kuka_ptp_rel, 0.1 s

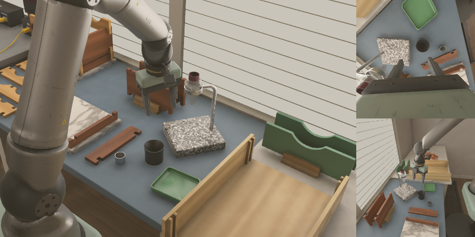R joints 10 15 20 116 -8 44 -49, 489 56 940, 10 1 -100, -89 44 -9, 66. Torso joints 457. Camera -256 -542 1583, 66 48 -58, 60 -80 4

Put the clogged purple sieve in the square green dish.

PTP_REL {A1 -0.26, A2 -1.13, A3 -0.53, A4 -0.85, A5 0.74, A6 0.96, A7 3.08}
GRIP(63.6)
